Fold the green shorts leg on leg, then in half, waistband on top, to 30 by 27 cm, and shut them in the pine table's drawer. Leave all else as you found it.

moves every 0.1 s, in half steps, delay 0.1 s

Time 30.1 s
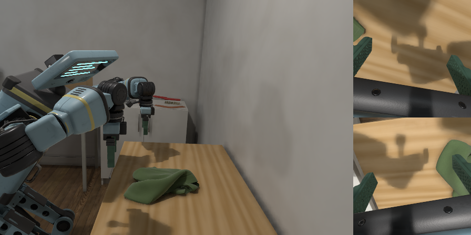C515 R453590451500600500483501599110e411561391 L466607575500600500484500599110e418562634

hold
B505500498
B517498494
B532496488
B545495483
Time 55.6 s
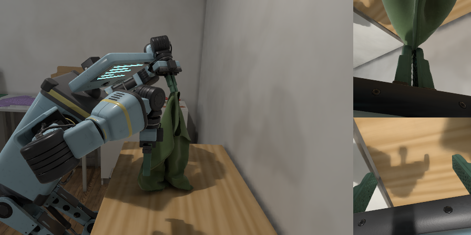C515 R483590441500600500493500600110e435561386 L502545517533584458579500562004e466538604

hold
hold
hold
hold
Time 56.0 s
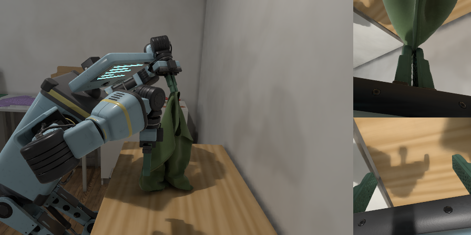C515 R483590441500600500493501600110e435561386 L502545517533584458579500562004e466538604

hold
hold
hold
hold
hold
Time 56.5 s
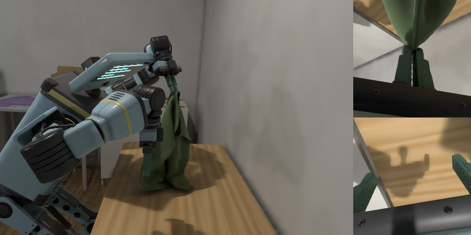C515 R483590441500600500493501600110e435561386 L502545517533584458579500562004e466538604

hold
hold
hold
hold
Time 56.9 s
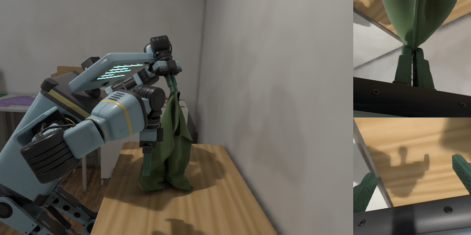C515 R483590441500600500493501600110e435561386 L502545517533584458579500562004e466538604

hold
hold
hold
hold
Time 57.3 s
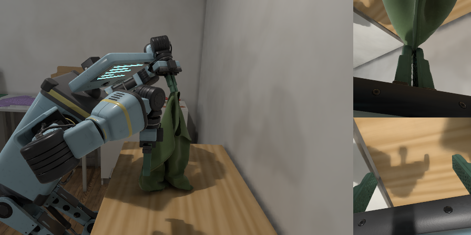C515 R483590441500600500493501600110e435561386 L502545517533584458579500562004e466538604

hold
hold
hold
hold
hold
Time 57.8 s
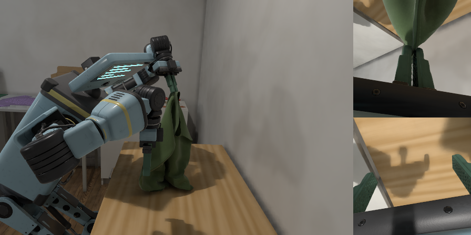C515 R483590441500600500493501600110e435561386 L502545517533584458579500562004e466538604

hold
hold
hold
hold
hold
